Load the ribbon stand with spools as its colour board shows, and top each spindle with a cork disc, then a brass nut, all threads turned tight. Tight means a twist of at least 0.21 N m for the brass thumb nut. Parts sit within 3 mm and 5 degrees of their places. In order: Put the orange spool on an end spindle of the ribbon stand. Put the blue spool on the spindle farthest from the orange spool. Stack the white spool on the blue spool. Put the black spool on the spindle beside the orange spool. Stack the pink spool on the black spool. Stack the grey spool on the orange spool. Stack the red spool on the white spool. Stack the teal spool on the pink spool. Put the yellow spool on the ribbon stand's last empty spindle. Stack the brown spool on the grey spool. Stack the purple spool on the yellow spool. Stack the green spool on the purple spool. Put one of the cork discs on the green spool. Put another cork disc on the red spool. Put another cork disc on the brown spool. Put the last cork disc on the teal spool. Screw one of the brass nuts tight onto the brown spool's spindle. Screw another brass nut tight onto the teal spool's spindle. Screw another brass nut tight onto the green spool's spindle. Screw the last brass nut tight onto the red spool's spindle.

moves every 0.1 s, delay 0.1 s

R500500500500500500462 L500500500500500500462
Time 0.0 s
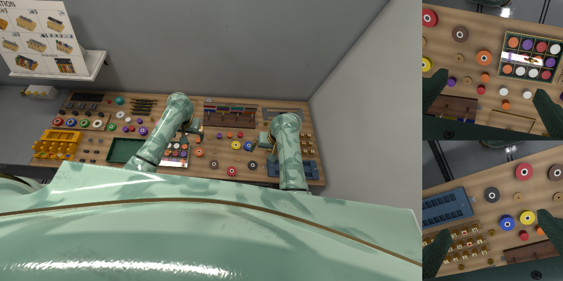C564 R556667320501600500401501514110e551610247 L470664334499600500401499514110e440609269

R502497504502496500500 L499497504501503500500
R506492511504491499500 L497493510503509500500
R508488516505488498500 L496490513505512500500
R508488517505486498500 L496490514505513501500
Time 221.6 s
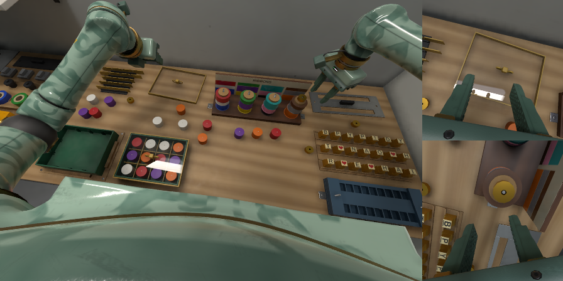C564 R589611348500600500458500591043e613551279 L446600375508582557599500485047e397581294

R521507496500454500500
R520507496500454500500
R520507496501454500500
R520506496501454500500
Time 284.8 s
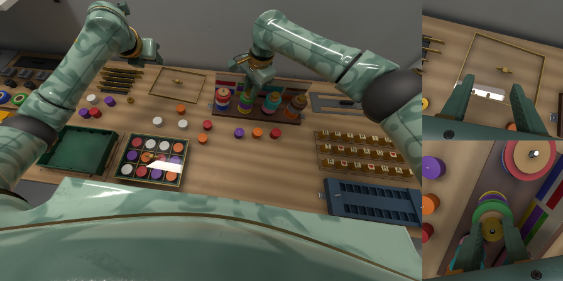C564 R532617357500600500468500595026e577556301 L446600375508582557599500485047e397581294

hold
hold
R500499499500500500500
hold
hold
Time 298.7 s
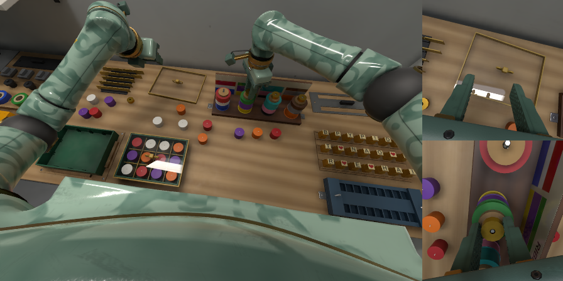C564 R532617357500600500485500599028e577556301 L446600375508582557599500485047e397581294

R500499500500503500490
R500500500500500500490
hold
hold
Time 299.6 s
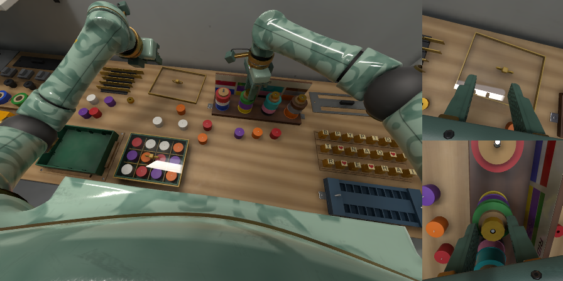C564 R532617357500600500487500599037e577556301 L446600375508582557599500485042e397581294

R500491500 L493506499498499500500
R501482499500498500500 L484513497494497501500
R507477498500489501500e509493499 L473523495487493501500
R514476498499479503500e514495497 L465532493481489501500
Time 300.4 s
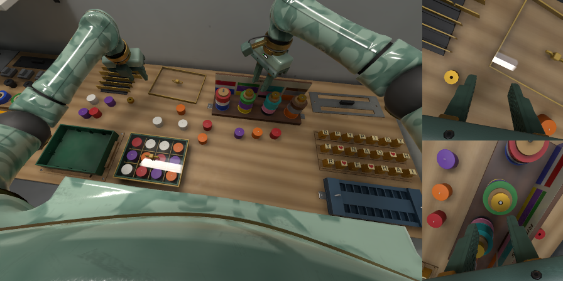C564 R540606355494600495437500577037e585554298 L424620371499598519600499509042e396577296

R517497496494454503500 L472525493486492498500
R517498496494455503500 L481517496492495499500
R518498495494455502500 L490508498
R517498496494455501500 L497501499
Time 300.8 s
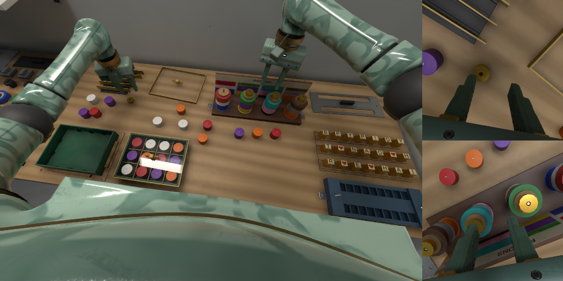C564 R547605354496599484404500528037e584554299 L414629368500600500598500520042e397576298

R517497497494454500500
R518497497495454498500e492503502 L500499499500500500500
R518498498495455497500e496503500
R518498499495455496500e502496500
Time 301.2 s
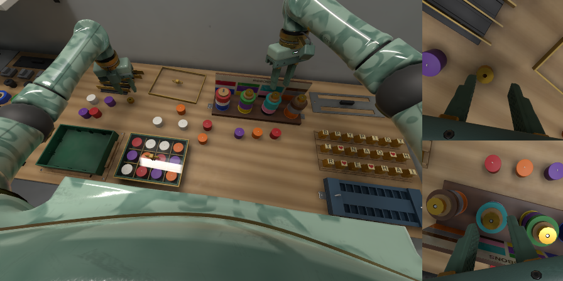C564 R555604352512597477412500452037e580555300 L413630368500600500598500520042e397577298

R518497500496455495500e508494499
R518497500497455495500e514496496
R517498500497454495500e516503493
R517497501498455494500e519509489 L500499500
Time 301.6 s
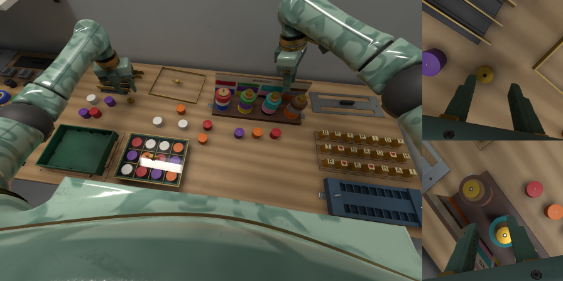C564 R563603353533594487462500407037e585554298 L413630368500600500598500520042e397576298

R517497502500455494500e524510486
R517497503501455494500e526513482
R516498503502455494500e527517477
R515498503503454495500
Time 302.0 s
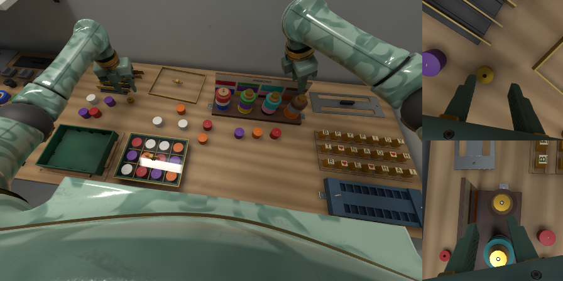C564 R570602354542590514530501404037e596559290 L413630368500600500598500520042e397576298

R515497503503454495500e531519468 L500500499
R516496503504455495500e533514464
R517497502505456496500
R517496501506458497500
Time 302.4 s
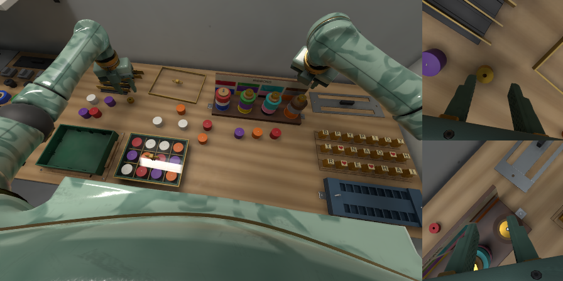C564 R577601355529586543583500444037e611565275 L413630368500600500598500520042e397576298

R514496500505466499500
R511497500504477500500
R505499500502488500500
R501500500
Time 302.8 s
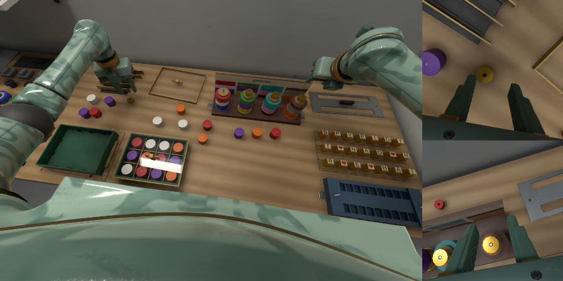C564 R583600355508582557599500485037e619563265 L413630368500600500598500520042e397576298

hold
hold
hold
hold
L495504496
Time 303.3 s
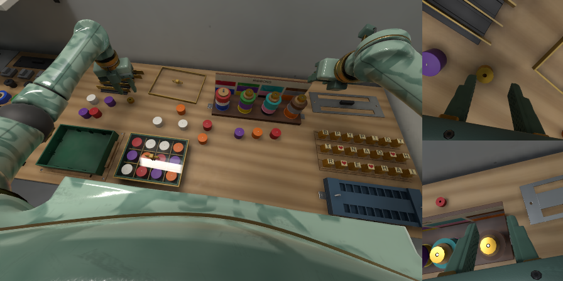C564 R583600355508582557599500487037e619563265 L413630368500600500598500520042e397576298

L491510493
L494516494
L498520497
L500518500
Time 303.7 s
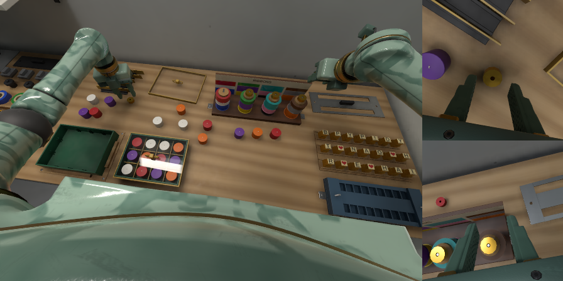C564 R583600355508582557599500487037e619563265 L411636366500600500598500520042e397579296

L500514500
R500499499 L500511499
L500509499
L500505500
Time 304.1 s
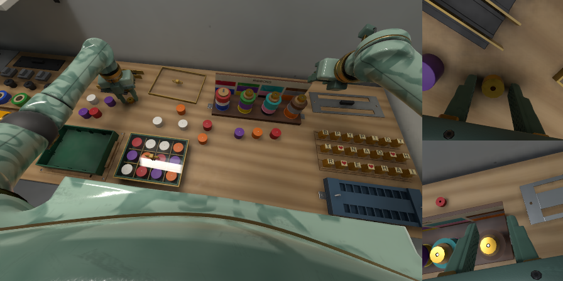C564 R583600355508582557599500487037e619563265 L411641366500600500598500520042e398580296

hold
hold
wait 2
L500500500500500500479
hold
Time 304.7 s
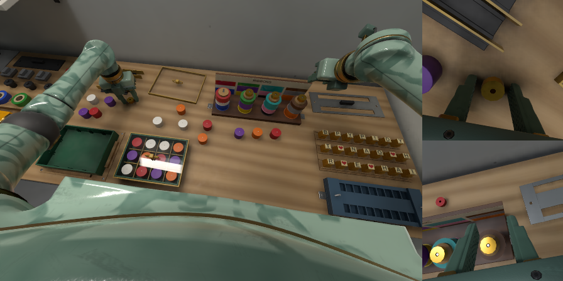C564 R583600355508582557599500487037e619563265 L411642366500600500598500520042e398580296

hold
L500499499
L500497499
L500489499500500500493
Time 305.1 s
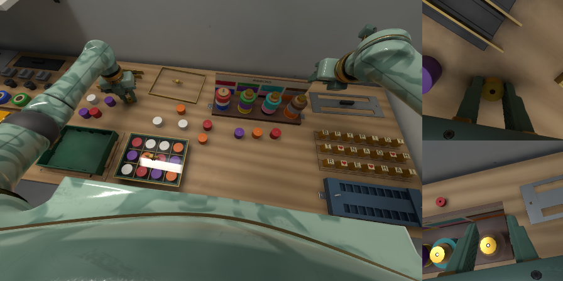C564 R583600355508582557599500487037e619563265 L411642366500600500598500520026e398580295

L503480500500498500500
L515472499500489500504
L529470497500479500500
L540475496499467500500e511501508
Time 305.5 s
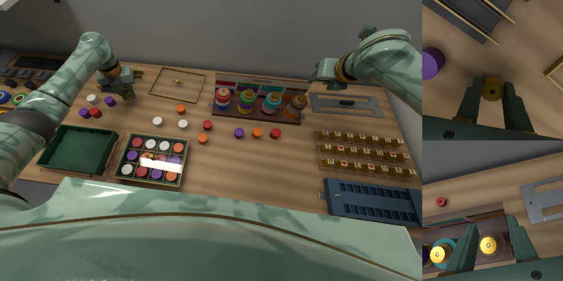C564 R583600355508582557599500487037e619563265 L415633366500600501595500531026e397578296

L546481496499457500500
L546486497499453500500
L542487497499452499500
L539488497499452499500
